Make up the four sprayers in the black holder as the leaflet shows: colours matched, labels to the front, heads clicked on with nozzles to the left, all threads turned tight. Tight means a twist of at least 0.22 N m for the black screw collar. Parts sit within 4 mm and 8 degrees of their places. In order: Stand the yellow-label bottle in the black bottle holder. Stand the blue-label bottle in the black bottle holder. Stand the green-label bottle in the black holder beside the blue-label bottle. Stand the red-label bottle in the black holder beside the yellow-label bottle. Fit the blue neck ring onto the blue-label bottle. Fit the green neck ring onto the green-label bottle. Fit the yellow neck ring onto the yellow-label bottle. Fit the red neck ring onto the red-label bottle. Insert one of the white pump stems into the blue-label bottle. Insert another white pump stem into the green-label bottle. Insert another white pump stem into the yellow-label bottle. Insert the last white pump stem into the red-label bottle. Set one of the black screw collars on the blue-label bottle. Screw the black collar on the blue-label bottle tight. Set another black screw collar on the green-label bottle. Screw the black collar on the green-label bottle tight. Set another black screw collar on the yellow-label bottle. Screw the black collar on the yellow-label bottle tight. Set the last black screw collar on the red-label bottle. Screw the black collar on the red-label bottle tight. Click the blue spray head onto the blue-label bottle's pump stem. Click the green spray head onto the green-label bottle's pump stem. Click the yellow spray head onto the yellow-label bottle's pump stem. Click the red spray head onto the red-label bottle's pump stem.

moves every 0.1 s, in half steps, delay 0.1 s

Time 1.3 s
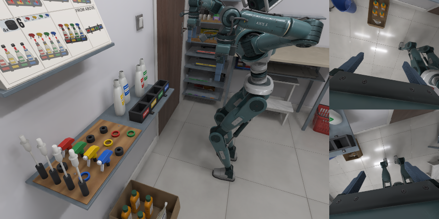C534 R545580575500600499536501593110e589537636 L556578437499600500536500593110e631538437

hold
R500494500 L500494500
R500482500e500482500 L500482500e500482500
R500464500e500464500 L500464500e500464500
R500452500e500452500 L500452500e500454500
R500448500e501452498 L500446500e497454501
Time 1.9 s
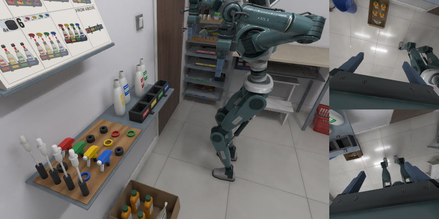C534 R545575575500600499536501593110e589533636 L556573437499600500536500593110e631534437

R500450500e501454498 L500450500e499456502
R500458500e500458500 L500458500e500458500
R500466500e499462502 L500468500e503460499
R500482500e498474504 L500482500e503470499
hold
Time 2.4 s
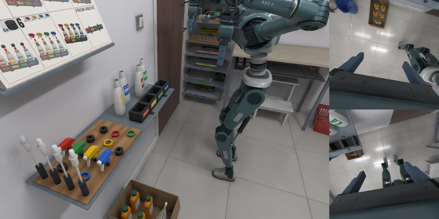C534 R545563575500600499536501593110e589522636 L556562437499600500536500593110e631523437

hold
hold
hold
hold
L499502502
L496508505504496500500
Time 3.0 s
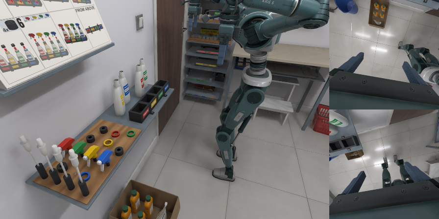C534 R545564575500600499536501593110e589520636 L556562437499600500536500593110e631521437

L490520511508492502500e492520489
L482532520511488501500e484536482
L476544531516484499500e477544478
L468550544521480499500e468548478
L459554558523478498500e460560477
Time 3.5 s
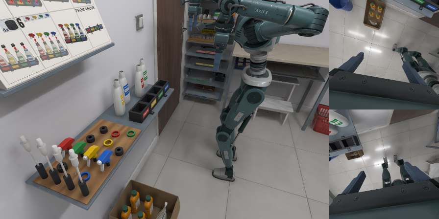C534 R545563575500600499536501593110e589520636 L552569443499599510526490596110e628527434

L454556573524476496500e449566478
L449552589524476491500e438566482
L447546603523476489500e424562488
L445536616521476488500e418560494
L447524625515476487500e405550504
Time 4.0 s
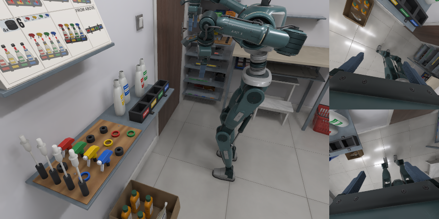C534 R545563575500600499536501593110e589520636 L540583465501595531503469595110e613543429

L453516622503476484500e396536513
L458510606490476484500e395516521
L461506590477474489500
L465498583469474494500
Re499500502 L468490578469472501500e405482546
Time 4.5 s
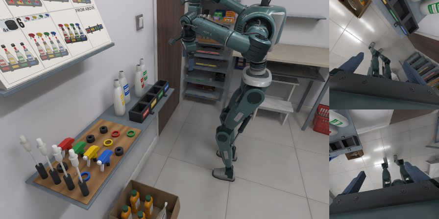C534 R545563575500600499536501593110e589521636 L529586494506596526478476595110e587551434

L468482571467470509500e418468547
L468474562465466517500e421458555
L471474557468468520500e431456556
L474474545474472523500e446458552
L477470540476474526500e454462551
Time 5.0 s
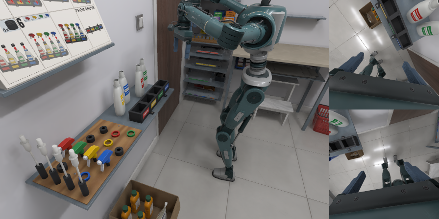C534 R545564576500600499536501593110e588520636 L522582511493600498454499589110e565544448

L482470533481476526500e465462545
L484472528484480524500e473466538
L488476521489484519500e481472531
L490484515493490514500e487480523
R500500500 L496490509496494509500
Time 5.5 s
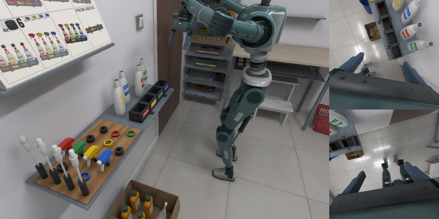C534 R545563575500600499536501593110e588521636 L518575518476595480439501579110e556534459

hold
hold
hold
hold
B498502497
B496505494
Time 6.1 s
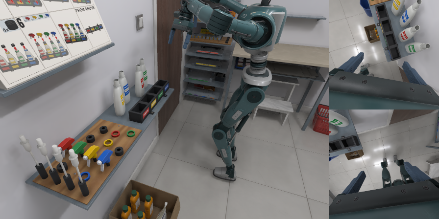C534 R545563575500600499536501593110e589521636 L517574519474594478437500578110e555533460

L500500500 B494509490
B492512487
B490516483
B488518479
B486521476
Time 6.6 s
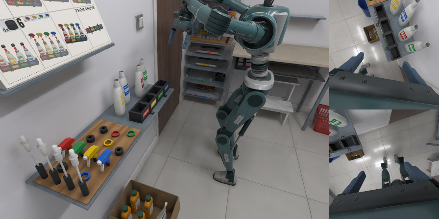C534 R547563573500600499541501591110e593521633 L517574518473594480441500581110e553533458

B484524473
B482527470
B481529467
B480531465
B478534463
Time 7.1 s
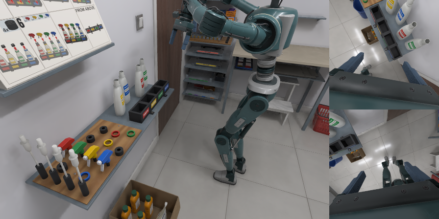C534 R553563568500600499550501587110e604521623 L517574516471594483450500587110e546533453

B477536461
B476537459
B476539457
B474540455
B474541454
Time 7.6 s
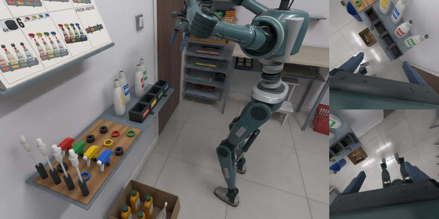C534 R560563559500600499562501578110e618521606 L516574514468594487463500593110e536533447

B473541454
B474542454
B474542453
B474542453
B473542454
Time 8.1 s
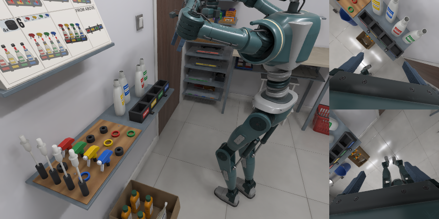C534 R565563548500600499575501566110e631521585 L515574511467594493480500598110e523533441

B473541455
B474540455
B475539456
B477537459
B477535461
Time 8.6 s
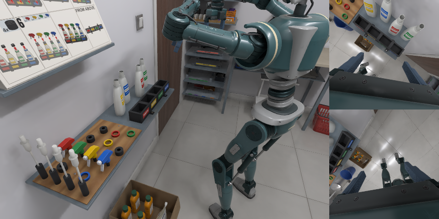C534 R569563537500600499585501553110e640521562 L514574508466594498496500600110e510533438

B478534462
B480532464
B481529467
B483526471
B484524473
